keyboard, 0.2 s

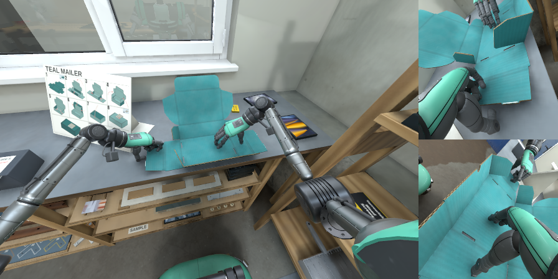R 110 467 434, -4 99 10, -97 -2 -24, 96, tips 15 -11 123, 21 103 125, 3 105 125, -13 106 122, -28 105 102. L -229 479 370, 8 99 7, -80 11 -59, 29, tips 16 -17 107, 16 -77 108, 6 -43 75, -10 -40 66, -21 -39 60. Base. Head -12 36. Camera 1262, 2 71 70, 100 -3 0

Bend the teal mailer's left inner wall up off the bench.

-
